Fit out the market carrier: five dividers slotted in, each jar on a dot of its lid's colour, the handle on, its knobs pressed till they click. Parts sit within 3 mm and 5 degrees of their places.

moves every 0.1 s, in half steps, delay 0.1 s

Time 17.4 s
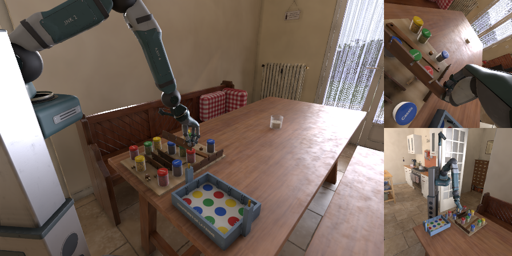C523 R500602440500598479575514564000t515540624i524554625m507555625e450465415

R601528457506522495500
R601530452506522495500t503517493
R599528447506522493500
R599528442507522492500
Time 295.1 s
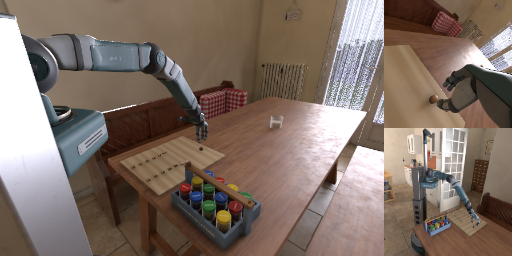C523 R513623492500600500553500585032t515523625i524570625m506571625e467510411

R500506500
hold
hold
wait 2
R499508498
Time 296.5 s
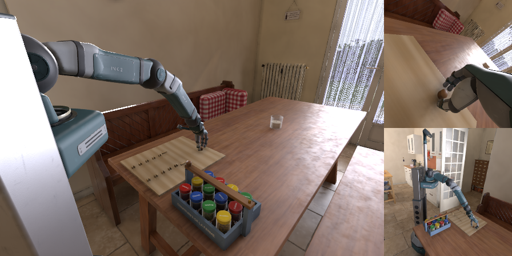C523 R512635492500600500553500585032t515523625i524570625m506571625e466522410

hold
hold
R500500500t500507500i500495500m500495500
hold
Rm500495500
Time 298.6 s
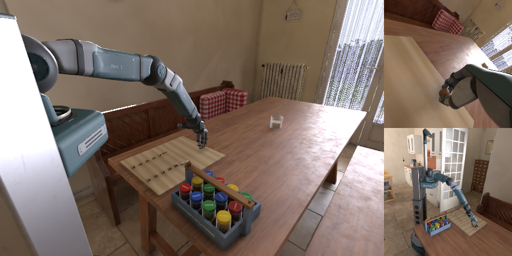C523 R513631490500600500553500585013t515533624i524562625m507561625e467517410

R559472419500516500500
R562478407500518500500
R560480403498518501500
R558478402498518501500t501516495i499492498m499493497
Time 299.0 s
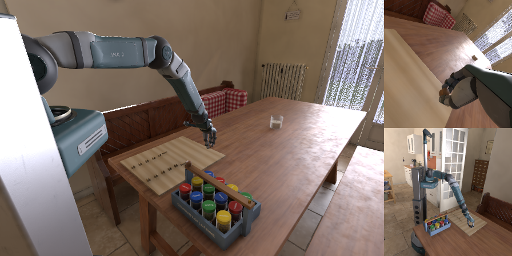C523 R524625475500600501562500578013t515533624i524562625m507561625e474504406

R554478399500518500500t501517494i499491497
R551478396500518500500t502519493i498490497m499492496
R547478394498518501500m500491496
R543478394498518501500i498489497
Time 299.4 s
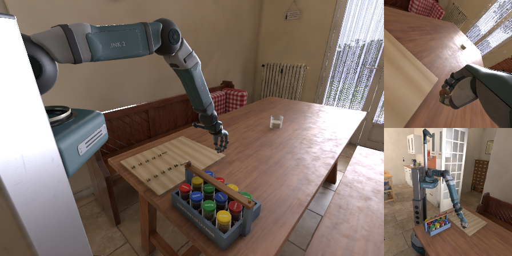C523 R535620455500600501572499570012t514534624i524562625m506561625e482494397

R539478391500518500500
R534478389500520500500
R531478388498520501500
R527476388498520501500
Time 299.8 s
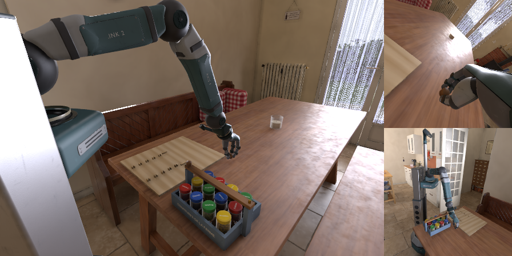C523 R543615433500600501581500559012t514534624i525562626m506561625e488485387

R522476388498520501500
R515476387500520500500
R510476385500520500500
R505476385498520501500
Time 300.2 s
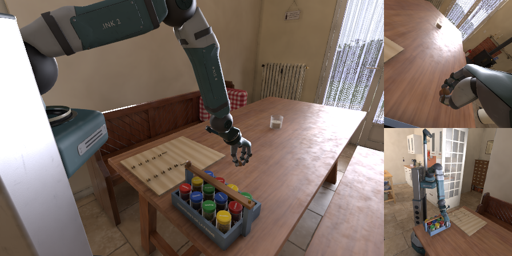C523 R547610410500600500589500547012t514534624i525562626m506561625e492477376

R501476385498520501500
R496474385500522500500
R490474385500522500500
R486474387498522501500
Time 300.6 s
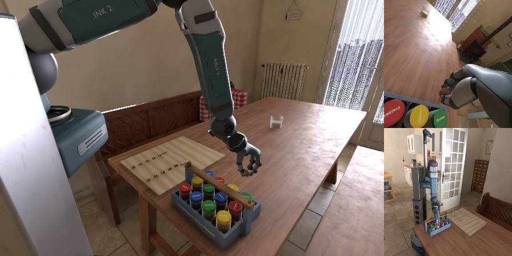C523 R547605386500600500595500532012t514534624i525562626m506561625e493469363

R481476390498522501500
R480478401498520501500
R479482417500516500500
R484494443500512500500t504518494i497489496
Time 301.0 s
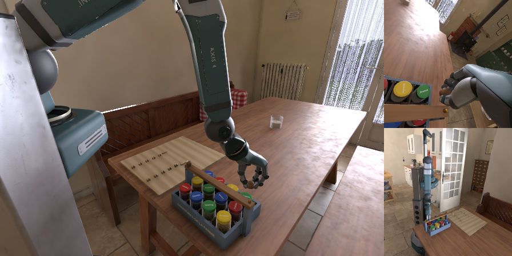C523 R543600365500600500598500517012t514534624i525562626m506561625e492462351

R492506469
R498512486498502501500
R499510494
R501504497
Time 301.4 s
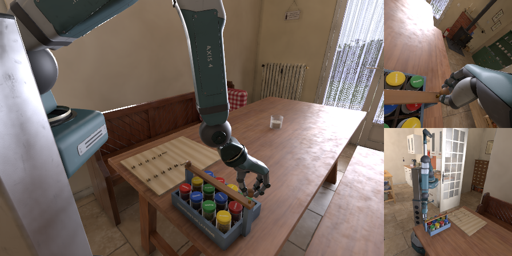C523 R541600357500600500599500512012t515534624i524562625m506560625e493462347

R502502499
hold
R500502500
hold
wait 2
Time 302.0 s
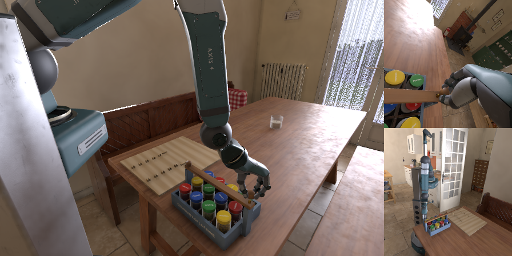C523 R541601356500600500599500512012t515534624i524562625m506560625e493463347

R498502501
R496504502
R496508502
R498508501
R500510500
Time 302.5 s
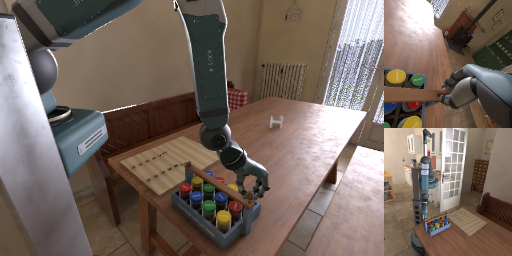C523 R541602357500600500599500512012t515534624i524562625m506560625e493463347

R500510500
R500510500
R500510500t502518494i498488496m500492497
R500510500
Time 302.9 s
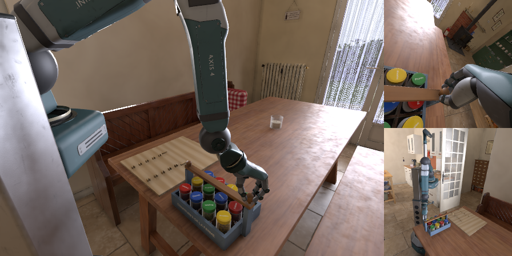C523 R541604357500600500599500512012t515534624i524562625m506560625e495465347

R500508500
R500506500
R498504501
hold
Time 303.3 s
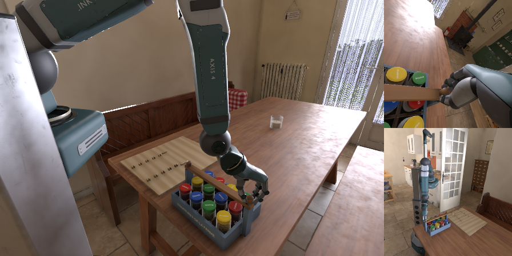C523 R541606357500600500599500512012t515534624i524562625m506561625e495467347

hold
Rt502509497i499494498m500496498
Rt501500500i500499500m500499500
Rt500498500i500502500m500502500
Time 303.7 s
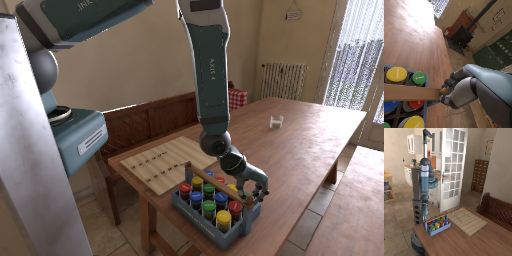C523 R541606357500600500599500512013t515534624i525562626m506561625e496467347

Rt500496500i500504500m500504500
Rt500493500i499506500m500507500
R500500500i499506500m500507500
Ri499503500m500504500
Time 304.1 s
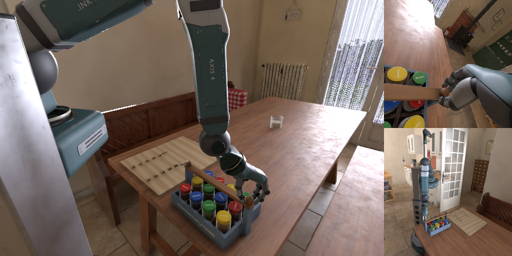C523 R541606357500600500599500512023t515528624i524567626m506566625e496467347

Ri499500500m500501500
R500496500i500498500m500499500
R500490500
R500484500
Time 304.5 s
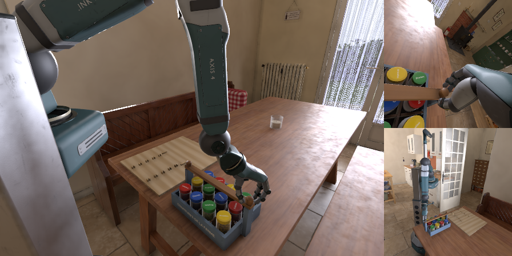C523 R541605357500600500599500512028t515526624i524568626m506569625e495467347

R500476500
R500476500
R503480501500500500500
R504488503
